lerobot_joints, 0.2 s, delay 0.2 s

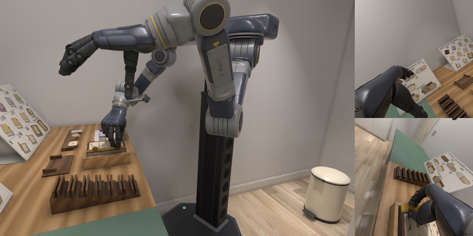R joints 66 43 -100 115 35 -60 12, 429 -85 79, 8 7 -99, 79 61 11, 9, tips 15 35 124, 24 57 126, 7 60 125, -10 41 58, -22 41 52. L joints 19 56 -2 83 57 -93 -23, 599 177 338, 20 -45 -87, -73 52 -44, 96, tips 15 12 123, 21 -106 124, 4 -106 125, -13 -107 122, -28 -104 102. Torso joints 594. Base. Camera 781 568 371, -69 -67 -25, -70 71 2
{"right_j1.pos": 65.8, "right_j2.pos": 42.9, "right_j3.pos": -99.8, "right_j4.pos": 115.3, "right_j5.pos": 34.7, "right_j6.pos": -59.6, "right_j7.pos": 12.4, "right_grip.pos": 9, "right_thumb_x.pos": 14.5, "right_thumb_y.pos": 34.9, "right_thumb_z.pos": 123.8, "right_index_x.pos": 23.8, "right_index_y.pos": 57.2, "right_index_z.pos": 125.5, "right_middle_x.pos": 6.5, "right_middle_y.pos": 59.7, "right_middle_z.pos": 124.9, "right_ring_x.pos": -9.9, "right_ring_y.pos": 41.3, "right_ring_z.pos": 57.5, "right_little_x.pos": -21.7, "right_little_y.pos": 41.0, "right_little_z.pos": 52.2, "left_j1.pos": 19.4, "left_j2.pos": 55.6, "left_j3.pos": -2.0, "left_j4.pos": 82.7, "left_j5.pos": 57.2, "left_j6.pos": -93.3, "left_j7.pos": -22.5, "left_grip.pos": 100, "left_thumb_x.pos": 15.0, "left_thumb_y.pos": 12.0, "left_thumb_z.pos": 123.1, "left_index_x.pos": 21.1, "left_index_y.pos": -105.6, "left_index_z.pos": 124.2, "left_middle_x.pos": 4.0, "left_middle_y.pos": -106.2, "left_middle_z.pos": 125.3, "left_ring_x.pos": -12.6, "left_ring_y.pos": -106.9, "left_ring_z.pos": 121.5, "left_little_x.pos": -28.1, "left_little_y.pos": -104.4, "left_little_z.pos": 102.2, "t1.pos": 593.9, "forward.pos": 0.0, "left.pos": 0.0, "turn_left.pos": 0.0}

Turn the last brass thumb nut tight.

{"right_j1.pos": 65.8, "right_j2.pos": 41.5, "right_j3.pos": -99.9, "right_j4.pos": 115.9, "right_j5.pos": 31.7, "right_j6.pos": -61.0, "right_j7.pos": 14.8, "right_grip.pos": 0, "right_thumb_x.pos": 17.8, "right_thumb_y.pos": 56.9, "right_thumb_z.pos": 115.8, "right_index_x.pos": 21.5, "right_index_y.pos": 45.7, "right_index_z.pos": 121.0, "right_middle_x.pos": 6.1, "right_middle_y.pos": 49.9, "right_middle_z.pos": 120.1, "right_ring_x.pos": -9.9, "right_ring_y.pos": 42.0, "right_ring_z.pos": 56.2, "right_little_x.pos": -21.5, "right_little_y.pos": 41.4, "right_little_z.pos": 51.0, "left_j1.pos": 19.4, "left_j2.pos": 55.6, "left_j3.pos": -2.0, "left_j4.pos": 82.7, "left_j5.pos": 57.2, "left_j6.pos": -93.3, "left_j7.pos": -22.5, "left_grip.pos": 100, "left_thumb_x.pos": 15.0, "left_thumb_y.pos": 12.0, "left_thumb_z.pos": 123.1, "left_index_x.pos": 21.1, "left_index_y.pos": -105.6, "left_index_z.pos": 124.2, "left_middle_x.pos": 4.0, "left_middle_y.pos": -106.2, "left_middle_z.pos": 125.3, "left_ring_x.pos": -12.6, "left_ring_y.pos": -106.9, "left_ring_z.pos": 121.5, "left_little_x.pos": -28.1, "left_little_y.pos": -104.4, "left_little_z.pos": 102.2, "t1.pos": 593.9, "forward.pos": 0.0, "left.pos": -0.1, "turn_left.pos": 0.0}
